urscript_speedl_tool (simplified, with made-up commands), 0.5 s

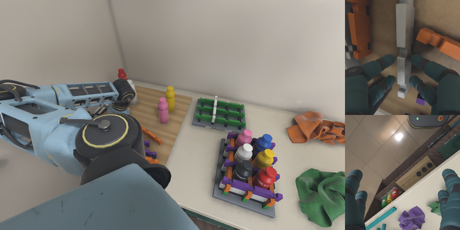R 423 290 -180, 0 100 0, -47 0 88, 112, tips 19 -66 131, 19 66 131, -19 66 131, -19 -66 131. L -261 535 481, -39 91 13, 86 41 -30, 21, tips 18 19 131, 19 -19 131, -19 -19 131, -19 18 131. Base. Head 62 45. Camera 1454, 0 71 71, 100 0 0

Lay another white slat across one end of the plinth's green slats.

right: speedl(in_tool([0.000, 0.000, 0.000, 0.00, 0.00, 0.00]), a=5)
right: rq_move(0)
right: set_thumb([0.000, 0.000, 0.000])
right: set_index([0.000, 0.000, 0.000])
right: set_middle([0.000, 0.000, 0.000])
right: set_ring([0.000, 0.000, 0.000])
left: speedl(in_tool([-0.001, 0.001, 0.002, 0.00, 0.00, 0.00]), a=5)
left: rq_move(220)
left: set_thumb([0.000, -0.011, 0.000])
left: set_index([0.000, 0.006, 0.000])
left: set_middle([0.000, 0.010, 0.000])
left: set_ring([0.000, -0.008, 0.000])
set_base([0.000, 0.000, 0.000])
set_head([0.00, 0.00])
